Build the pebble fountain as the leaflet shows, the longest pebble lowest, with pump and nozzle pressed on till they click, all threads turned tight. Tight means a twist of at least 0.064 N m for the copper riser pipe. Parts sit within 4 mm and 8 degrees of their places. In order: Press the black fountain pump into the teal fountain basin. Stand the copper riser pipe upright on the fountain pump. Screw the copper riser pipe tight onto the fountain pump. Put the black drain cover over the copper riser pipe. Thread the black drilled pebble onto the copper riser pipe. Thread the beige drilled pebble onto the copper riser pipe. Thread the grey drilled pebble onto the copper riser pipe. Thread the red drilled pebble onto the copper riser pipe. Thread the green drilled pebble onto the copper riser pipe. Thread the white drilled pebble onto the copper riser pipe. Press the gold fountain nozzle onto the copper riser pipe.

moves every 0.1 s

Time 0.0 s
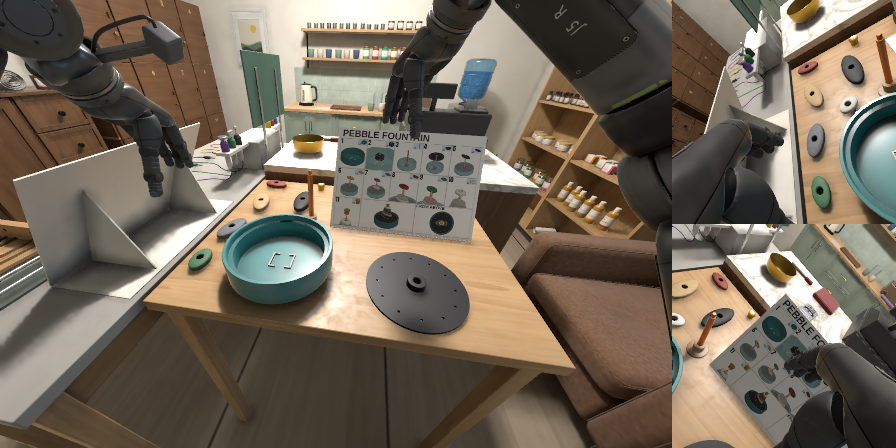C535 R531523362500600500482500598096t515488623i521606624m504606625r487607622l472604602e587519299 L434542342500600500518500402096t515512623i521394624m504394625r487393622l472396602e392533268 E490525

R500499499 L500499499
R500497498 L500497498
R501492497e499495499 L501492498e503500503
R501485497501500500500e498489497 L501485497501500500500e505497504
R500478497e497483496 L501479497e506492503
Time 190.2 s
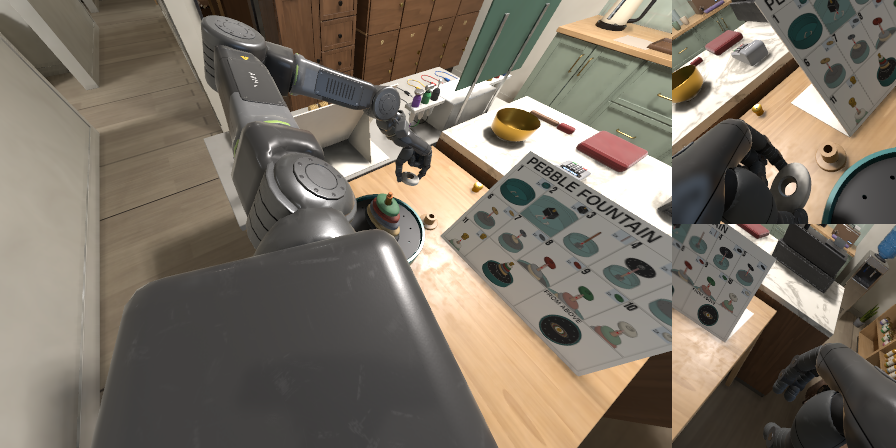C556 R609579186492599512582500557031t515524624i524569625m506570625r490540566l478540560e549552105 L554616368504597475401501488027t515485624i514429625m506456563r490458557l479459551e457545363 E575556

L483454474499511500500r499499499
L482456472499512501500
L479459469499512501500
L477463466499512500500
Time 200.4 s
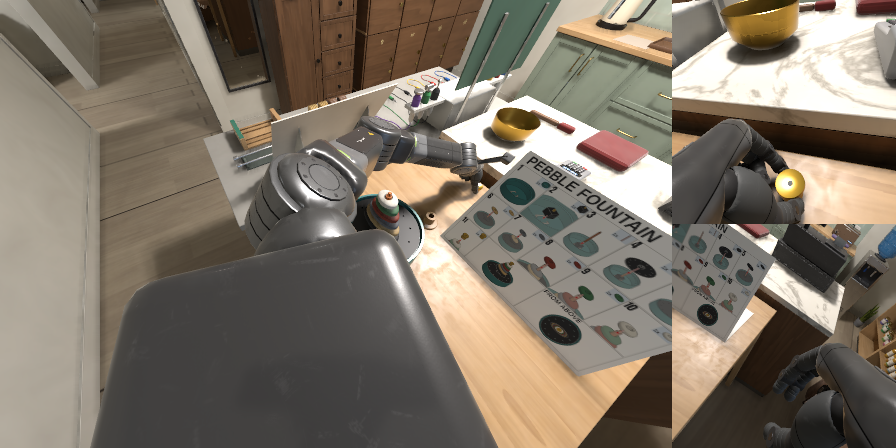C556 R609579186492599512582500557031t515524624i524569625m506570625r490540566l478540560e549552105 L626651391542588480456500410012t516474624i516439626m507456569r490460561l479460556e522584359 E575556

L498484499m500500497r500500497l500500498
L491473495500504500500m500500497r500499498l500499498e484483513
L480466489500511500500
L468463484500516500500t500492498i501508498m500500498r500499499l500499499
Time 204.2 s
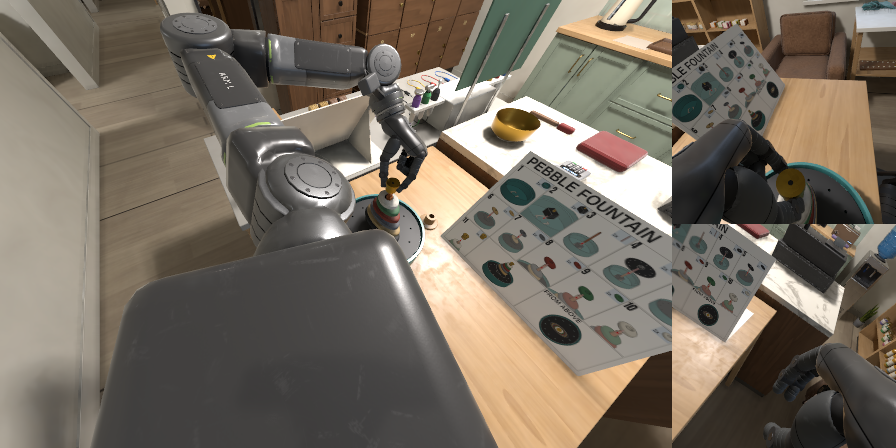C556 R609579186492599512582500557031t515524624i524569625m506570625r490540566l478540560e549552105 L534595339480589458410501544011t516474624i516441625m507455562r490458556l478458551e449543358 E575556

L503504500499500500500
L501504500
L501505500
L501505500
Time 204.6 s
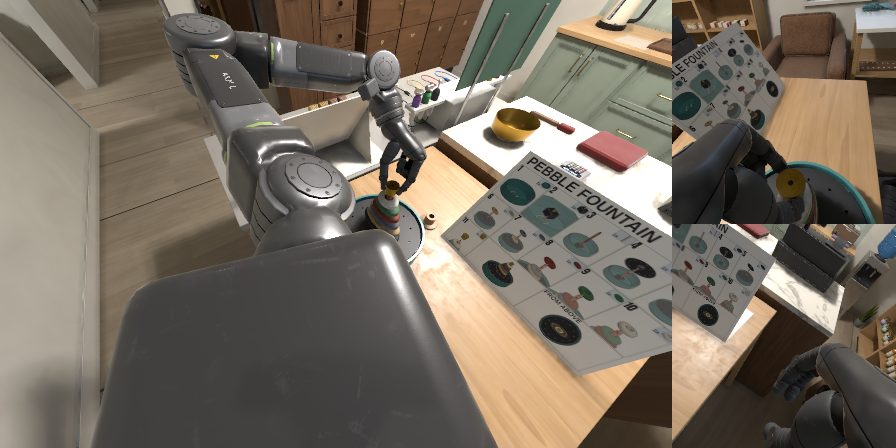C556 R609580186492599512582500557031t515524624i524569625m506570625r490540566l478540560e549552105 L534597339480588457410501544011t516474624i516441625m507455562r490458556l478458551e449543358 E575556

L501504500
L501504500
L501504500
Lt501490498i501508498r500499499
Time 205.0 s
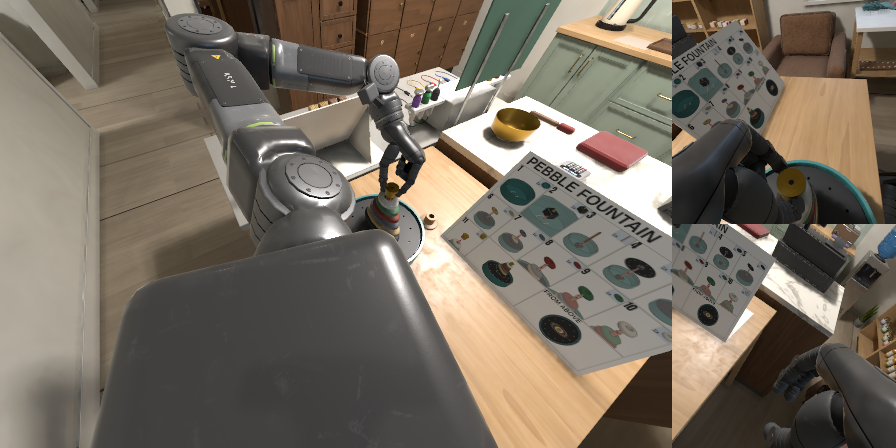C556 R609580186492599512582500557031t515524624i524569625m506570625r490540566l478540560e549552105 L534599339480588457410501544011t517474624i516441625m507455562r490458556l478458551e450543359 E575556

Lt500491498i500507498
Lt501490498i501509498
Lt500489497i501511496
Lt500487497i502513496
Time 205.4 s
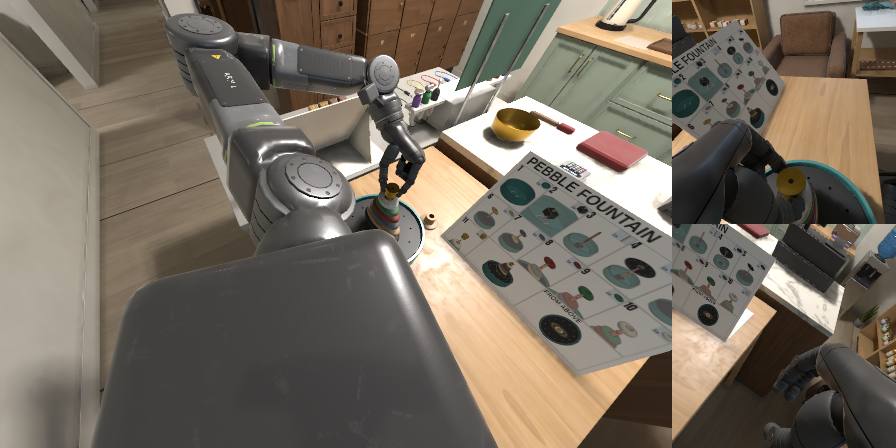C556 R609580186492599512582500557031t515524624i524569625m506570625r490540566l478540560e549552105 L534599339480588457410501544011t517473624i516440626m507455562r490457556l478458551e450543359 E575556

Lt501477492i504523490m500501502r500500501l501500501
Lt503464484i507535481
Lt504460481i508538477m500500501
Lt504463484i505536480
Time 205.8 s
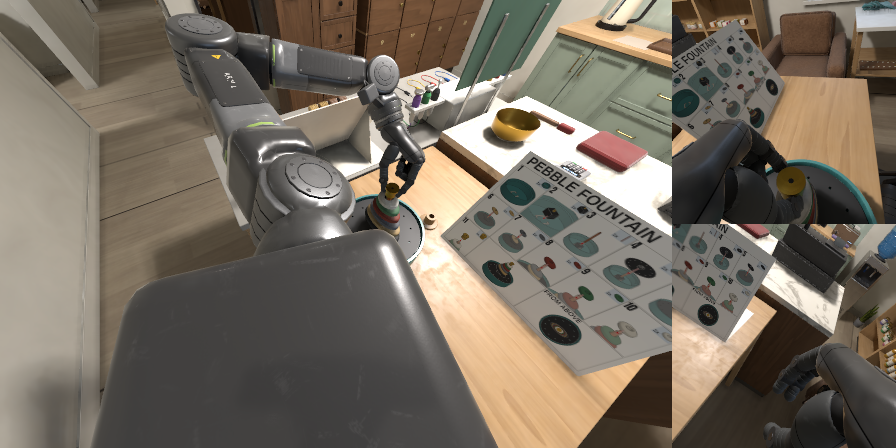C556 R609580186492599512582500557031t515524624i524569625m506570625r490540566l478540560e549552105 L534599339480588457410501544009t516472624i516440625m507455564r490457557l479458551e450543359 E575556

Lt505460481i508539477m500500499r500500499
Ll500500499
hold
hold
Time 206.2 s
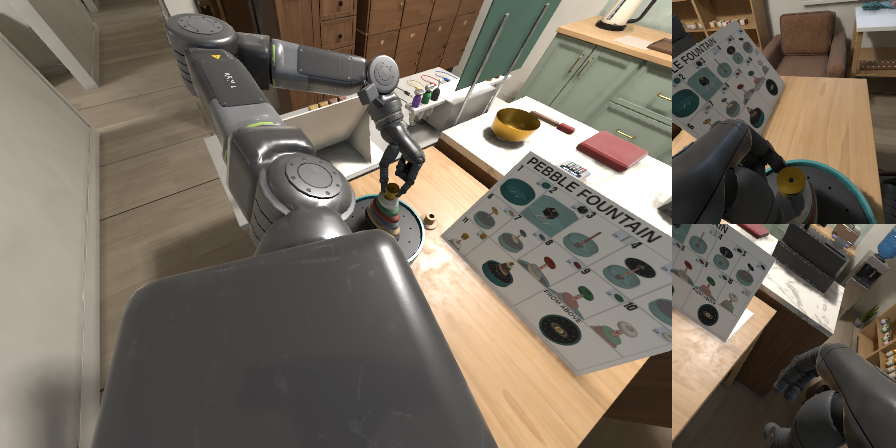C556 R609580186492599512582500557031t515524624i524569625m506570625r490540566l478540560e549552105 L534599339480588457410501544009t517471624i516440625m507455563r490457556l478458551e450543359 E575556

L501504500
L501507500
L501510500
L501511500t501461481
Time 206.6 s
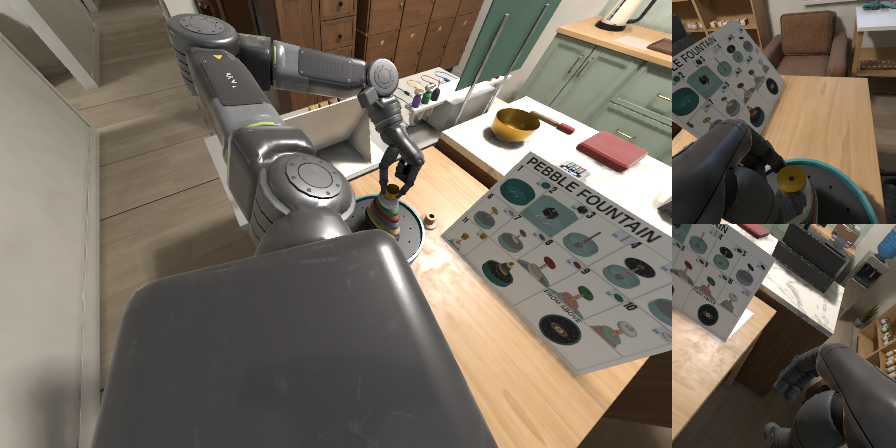C556 R609580186492599512582500557031t515524624i524569625m506570625r490540566l478540560e549552105 L534601339481588457410502544008t521471624i516441625m507455563r490457556l478458551e450543359 E575556

hold
hold
Lt498461481i509539476
hold
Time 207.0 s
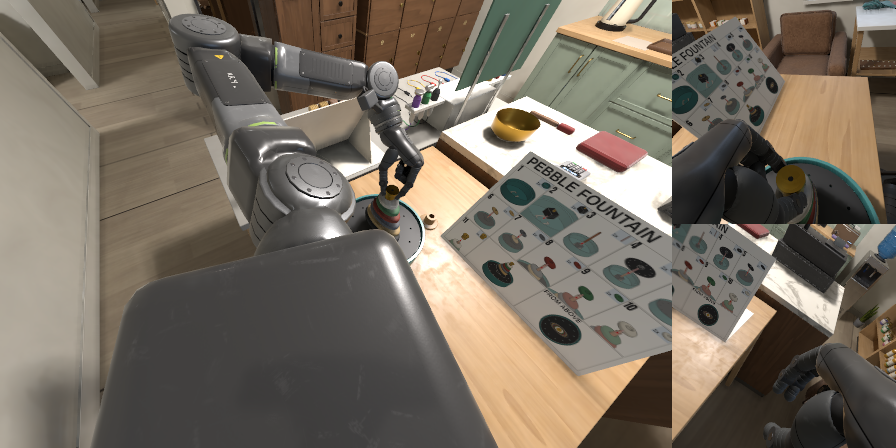C556 R609580187492599512582500557031t515524624i524569625m506570625r490540566l478540560e550552105 L535602339481588457410502544008t521471624i516441625m507455563r490457556l478458551e450543359 E575556

hold
L501500499
L501496499
hold
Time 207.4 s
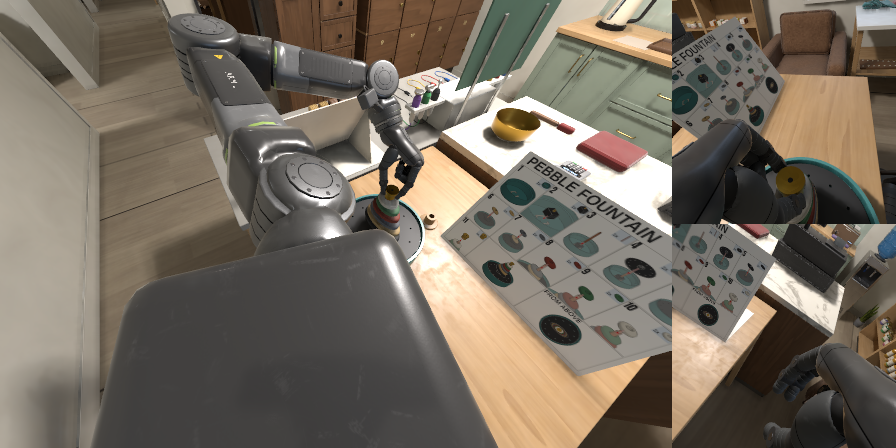C556 R609580186492599512582500557031t515524624i524569625m506570625r490540566l478540560e549552105 L534601339480588457410501544008t518471624i516441625m507455563r490457556l478458551e450543359 E575556

L501497499t498464483i508537479
Lt499463483i508538478
Lt500461481i509540476
hold
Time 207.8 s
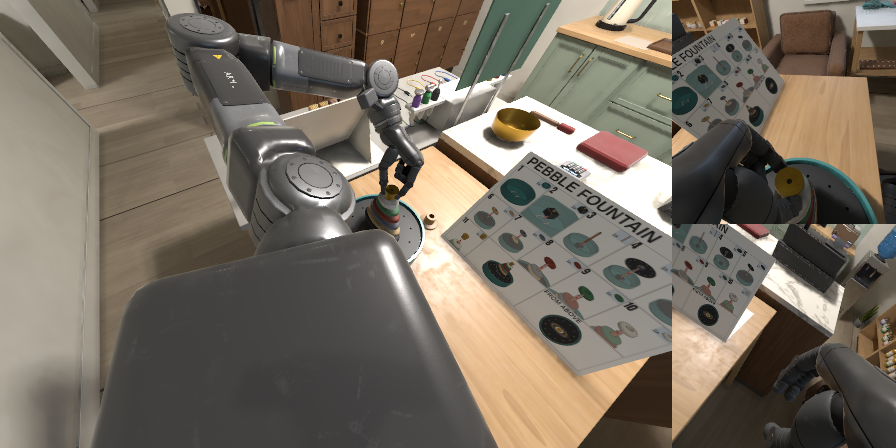C556 R609579186492599512582500557031t515524624i524569625m506570625r490540566l478540560e549552105 L534601339480588457410501544008t515471624i516440625m507455563r490457556l478458551e450543359 E575556

L502499500t501479493i504523491
L502500501t501500500i500501500
Lt502501500i499499500
Lt501501500i497499500
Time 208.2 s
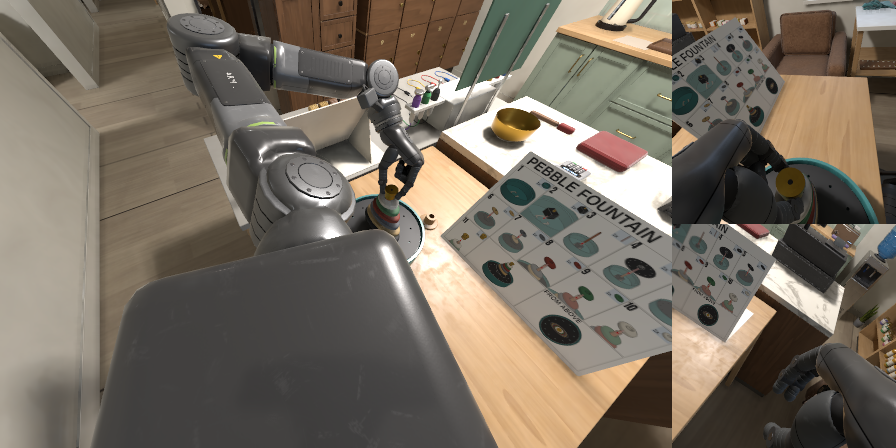C556 R609579186492599512582500557031t515524624i524569625m506570625r490540566l478540560e549552105 L534601339480588457410501544012t515474624i516438626m507455563r490457556l478458551e450543359 E575556

Lt501501499i499498499
Lt501501499i500498499
L501495500t501506500i500490499m500500503r500501504l500501503
L501486500t500511501i500487500m500500505
L501478499t499508501m500502508r500502507l501502506
